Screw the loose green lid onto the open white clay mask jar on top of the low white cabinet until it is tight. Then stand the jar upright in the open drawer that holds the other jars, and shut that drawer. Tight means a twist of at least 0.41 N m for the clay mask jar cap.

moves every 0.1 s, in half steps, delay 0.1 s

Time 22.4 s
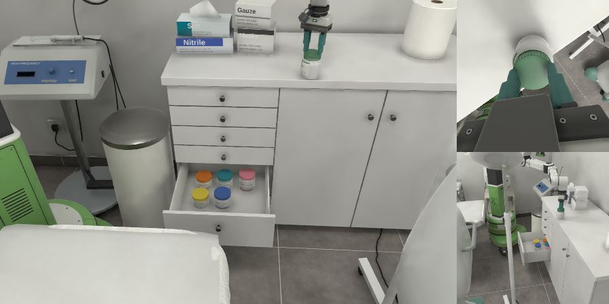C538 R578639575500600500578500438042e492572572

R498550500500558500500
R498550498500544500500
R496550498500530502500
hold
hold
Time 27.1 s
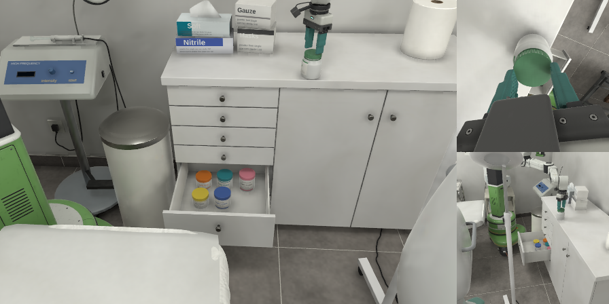C538 R578637574500600500548500412042e492571573

R500502498
R500508500
R500518500
R500532500
R500542498
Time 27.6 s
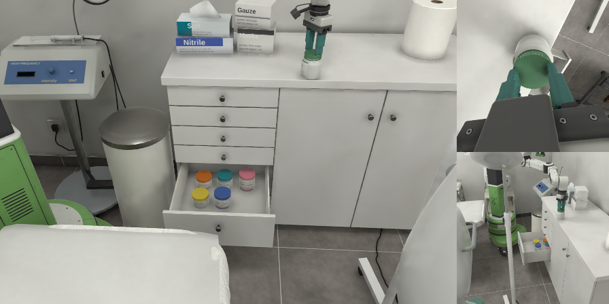C538 R578638575500600500548500412042e492572572

R498546498
hold
hold
R498548498
R498552498500504502500
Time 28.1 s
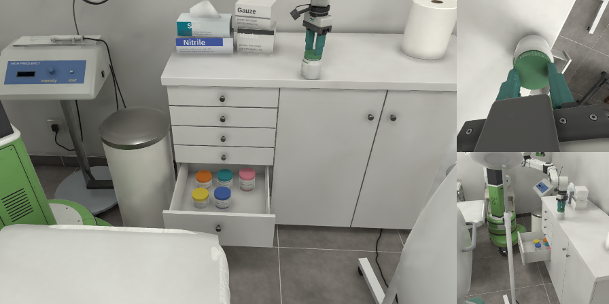C538 R578639575501600500548500412042e492572572

R500552498500520502500
R498552498500538500500
R496552498500544500500
R494552498500540502500
R496552498500532502500
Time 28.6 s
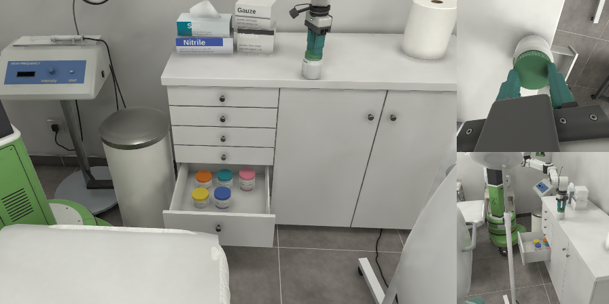C538 R579639574501600500523500403042e493573571

R494552498500524502500
R494552498500516502500
R494552500
hold
hold
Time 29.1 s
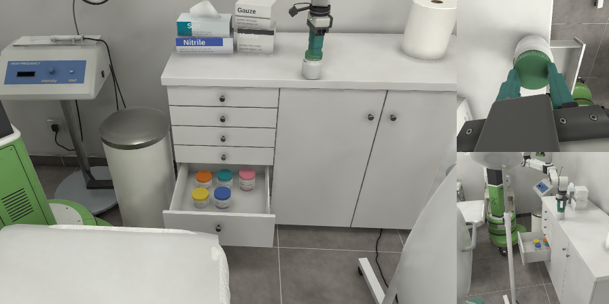C538 R579639574501600500512500401042e493573571

R496532500
R498514500500502502530
R498502498
R498492498500502500535
R500490500
hold
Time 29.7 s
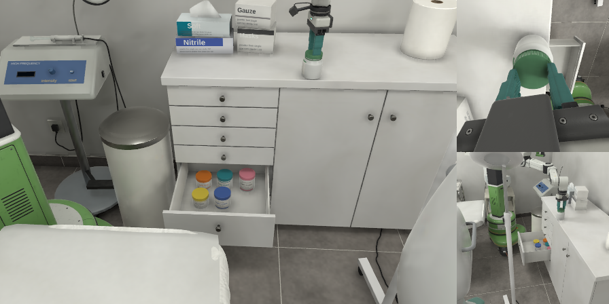C538 R579638574500600500512500401048e493572571

hold
hold
hold
hold
R498508500
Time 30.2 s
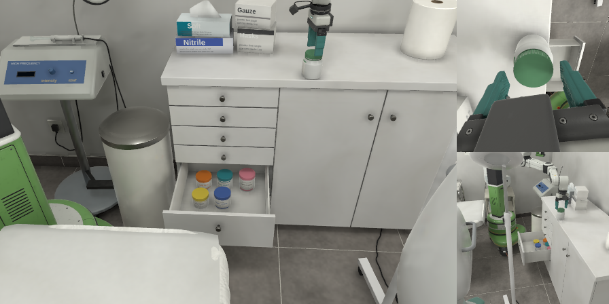C538 R579637574500600500511500401077e493572571

R498516500500500500460
R500522500500500500460
R500520498500500500460
R500512498
hold
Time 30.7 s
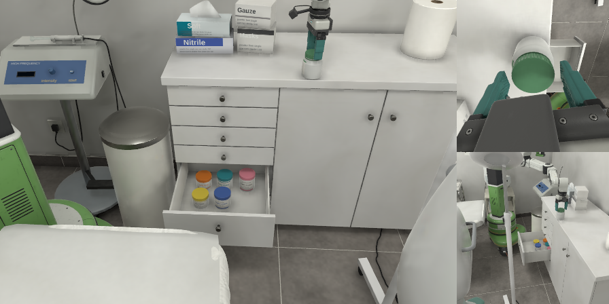C538 R579641574500600500511500401073e493574570

R500500502500500500460
R500500500500500500460
R500500500500500500490
R500500500500500500490
R500500500500500500490
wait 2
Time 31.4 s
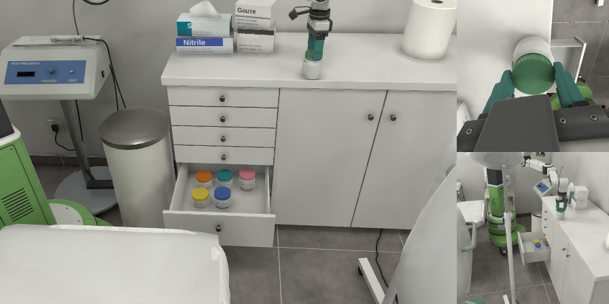C538 R579642574500600500511500401059e493574570

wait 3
R498478494500496500500
R495458486500490500500
R482450463500484500500
R466458438500480500500
R450472421500478500500
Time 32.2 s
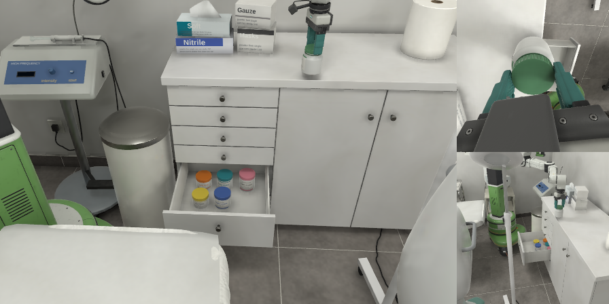C538 R575633567500600500522500402059e490568578

R441490410500476500500
R437504406500476502500e482502531
R437510406498476502500e489508521
R437520410498476500500
R437534414500474500500
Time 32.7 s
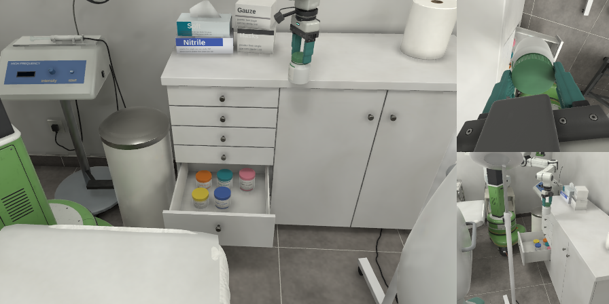C538 R557635541501600500545500411059e485568586

R438550424500474500500
R440564432498476500500
R445578447498476502500
R450588459500476502500
R457596473500476500500
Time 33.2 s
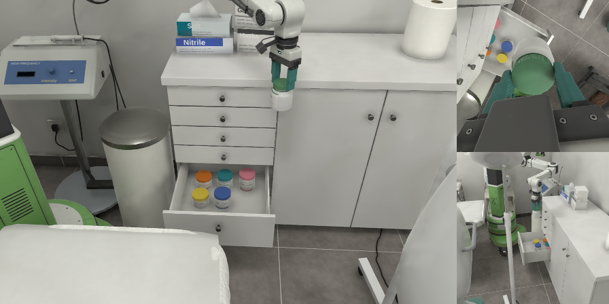C538 R544653527500600500562500422059e484577586

R461600482500476500500
R465604490500474500500
R466604492500474500500
R466604494500476500500
R468604492500476500500e479576491
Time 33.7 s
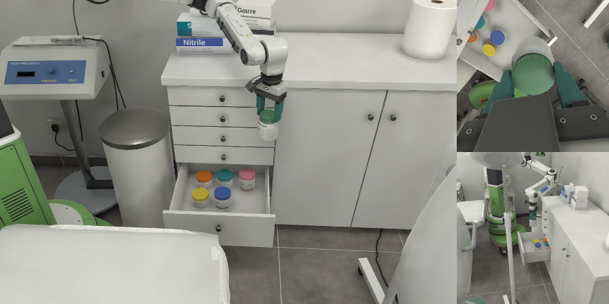C538 R534684524500600500580500440059e481594585

R468604492500476500500e477576487
R466604494500476500500
R468602494500476498500
R468604492500476498500
R472602492500476500500
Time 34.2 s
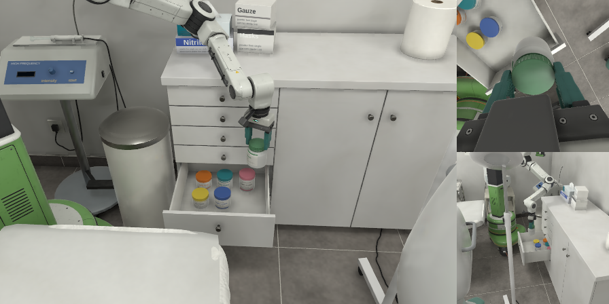C538 R525712522500600500591500459059e475613580

R476600495500476500500
R482598497500478500500
R484596497500478500500
R490594497500478500500
R494592498500480498500
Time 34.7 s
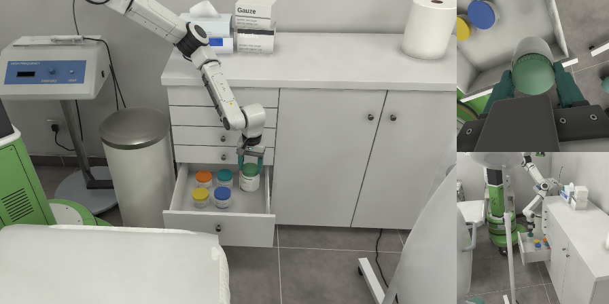C538 R522739521500600500598501479059e469628568

R498588500500480498500
R500586500500480500500
R502574500500482500500
R500556500500488500500
R500530500500494498500
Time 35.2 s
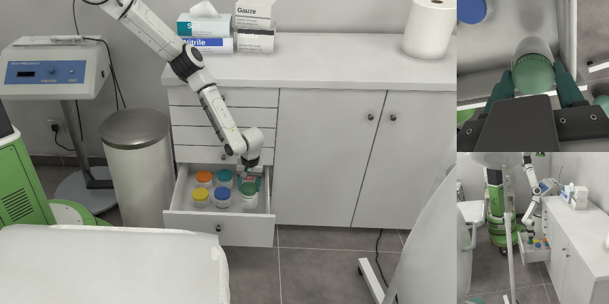C538 R521758521500600500600500493059e467638548

hold
R502500500500498500500
R502498500
hold
hold
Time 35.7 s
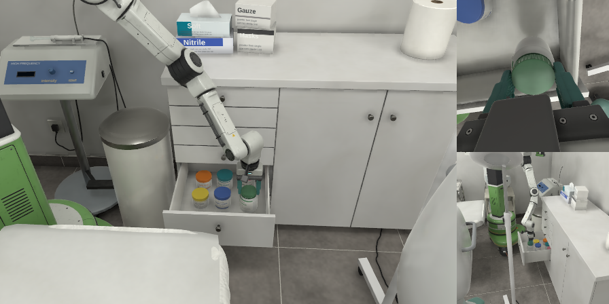C538 R521759521500600500600500494059e467639545

hold
R500502500e498508506
R500516500e498522506
R500534500e500536502
R500546500e500544492
R500552500e499546482
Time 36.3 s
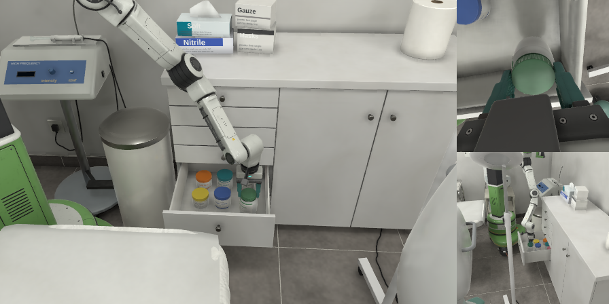C538 R521766521500600500600500494059e466645545

R500548500e501544486
R502540500e500542500
R502538500e502540506
R500542500e500542502
R500540498e500542504
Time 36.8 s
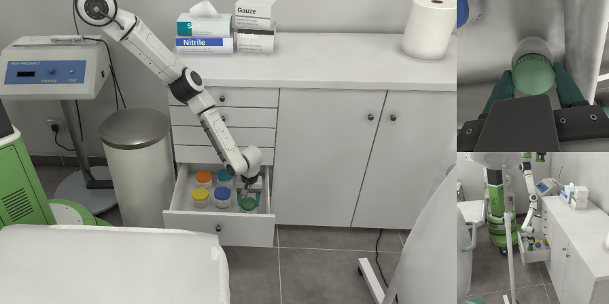C538 R521778521500600500600500494059e466657543

R500532498e501540520
R500516500e501526522
Re501510512
hold
hold
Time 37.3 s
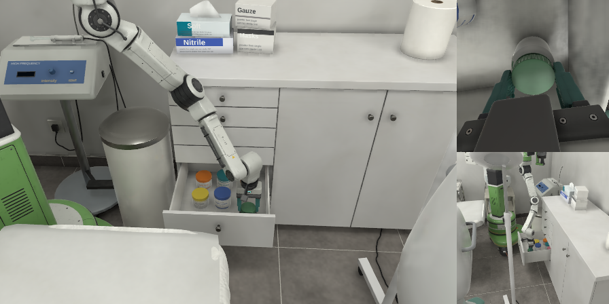C538 R521782521500600500600500494059e466662546

hold
hold
R500502500
R500506500
R500508500
R500508500
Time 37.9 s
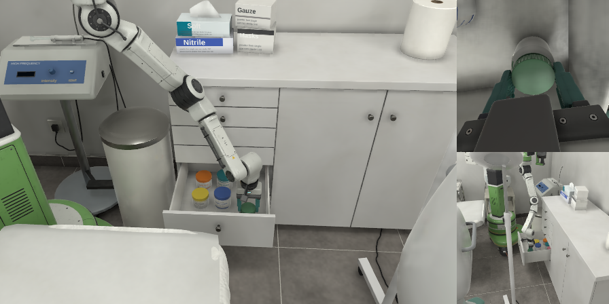C538 R521783521500600500600500494059e466663544

R500510500
R500510500
R500498500
hold
hold
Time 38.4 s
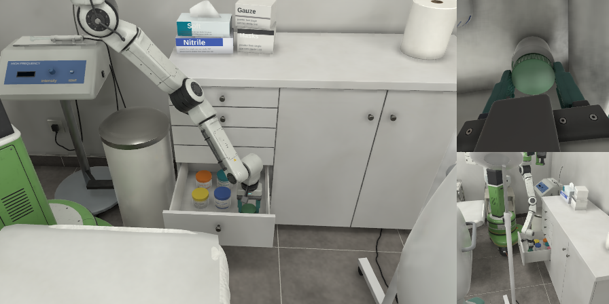C538 R521784521500600500600500494059e466663542

hold
hold
hold
R500500500500500500518
hold
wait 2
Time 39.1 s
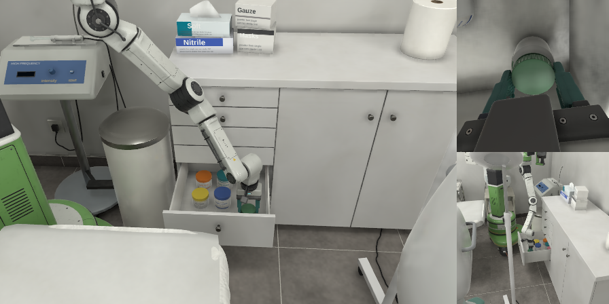C538 R521785521500600500600500494065e466663541

hold
hold
R500498500
R500482498
R498460496502500500500
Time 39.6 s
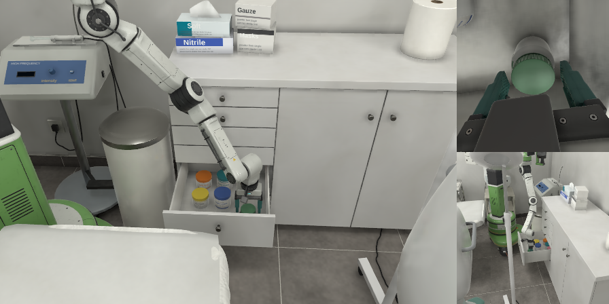C538 R521782521500600500600500494077e466663544

R496448494514500499500
R495446488528500498500
R493446482536500498500
R493446482538500498500
R491448477538500498500
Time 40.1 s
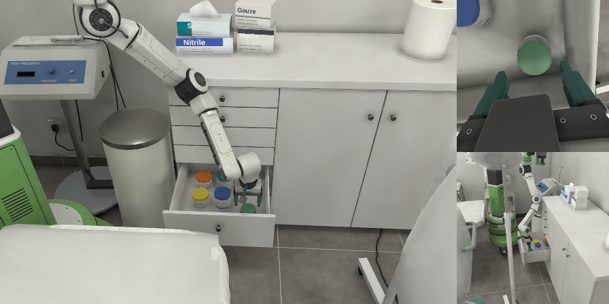C538 R520768517502596527600500494077e470658549

R492452471536500498500
R491462451526500500500
R492472433514500501500
R493486411
R494498401
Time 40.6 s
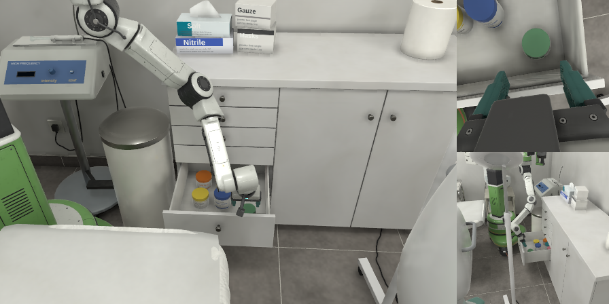C538 R518760500502591542600500494077e474656532

R493524411494500500500
R494550436486500499500
R498558470482500501500
R502552496480500501500
R502532506486500499500
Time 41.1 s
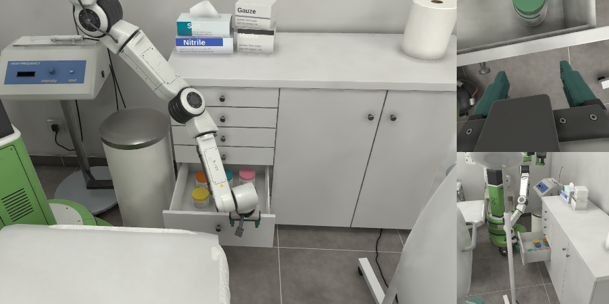C538 R517771489501595532600500495077e468659514

R502512504
hold
R500500498
hold
hold
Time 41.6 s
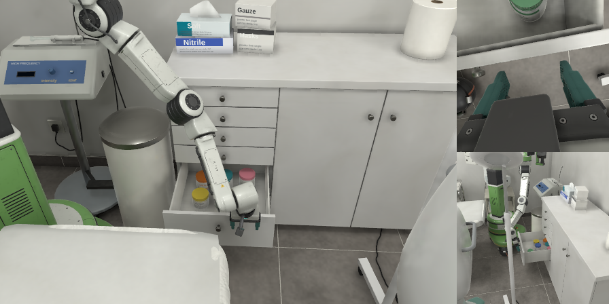C538 R517773489502596529600500494077e467659514

R501500518
R502500538504500500500
R502500562506500502500
R503500580510502503500
R504500602514502503500
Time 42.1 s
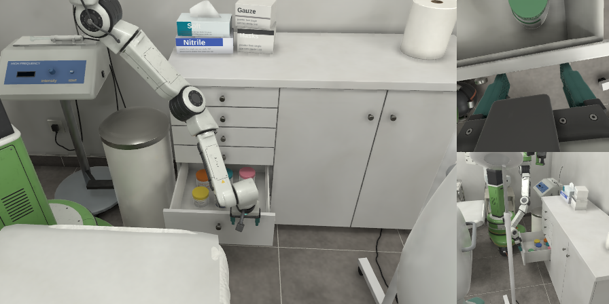C538 R518773503501594533600501494077e469660524

R506498605516502503500
R506498607516502503500
R506498607516502503500
R506498609516502503500
R506496609516502503500
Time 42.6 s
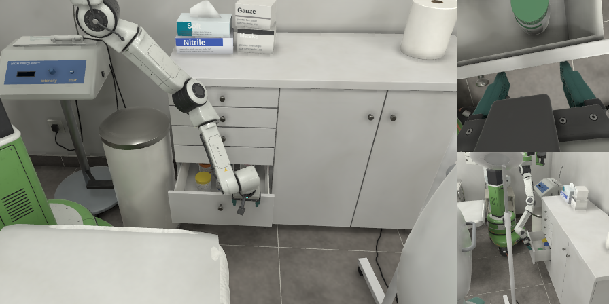C538 R519773526500590543600503494077e469661537

R508496609516502503500
R508496607516502503500
R508494607516502503500
R508494607516502503500
R508494597514500503500
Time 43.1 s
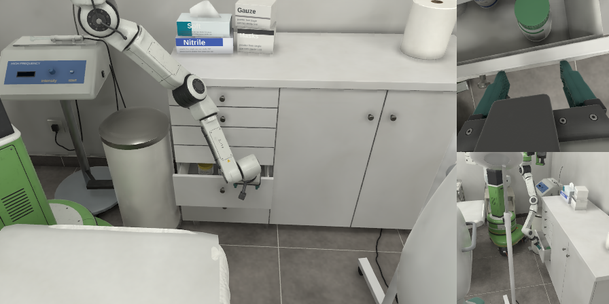C538 R520773554498584554600506494077e468661545

R507496583512500503500
R506496564
R505496550
R504496536
R504496526
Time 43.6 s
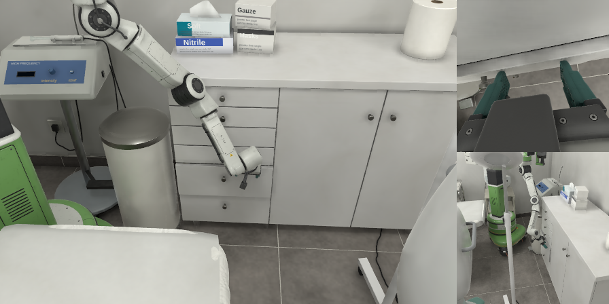C538 R521773566497582557600507494077e467661548

R503496520
R503496516
hold
hold
R501496488502502500517
R500496466
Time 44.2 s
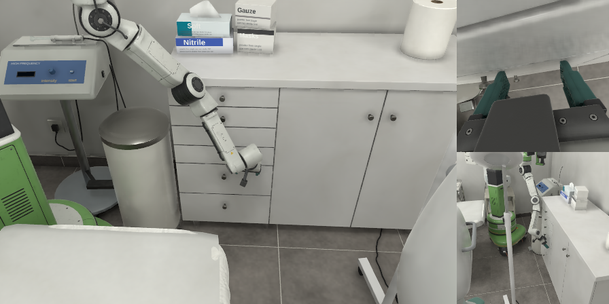C538 R521773568498582557600507494077e467661549

R498498438
R496498428
R498498438
R498498458
R499498478
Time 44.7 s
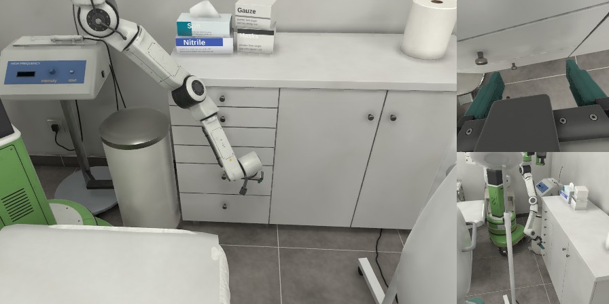C538 R521773554498582558600507494094e468661541

hold
hold
hold
hold
hold
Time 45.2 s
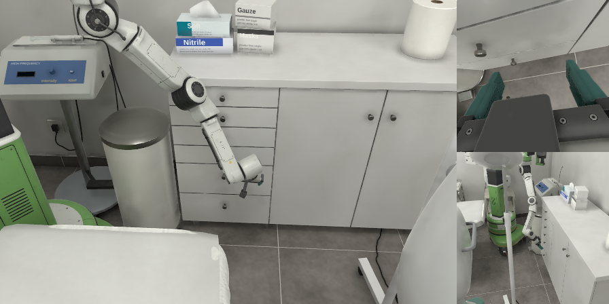C538 R521772552498582558600507494094e468661540

hold
hold
hold
hold
hold
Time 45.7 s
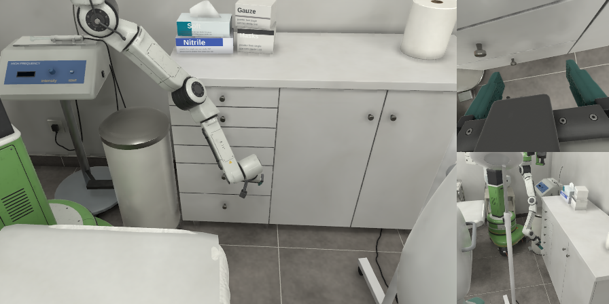C538 R521772552498582558600507494094e468661540

done
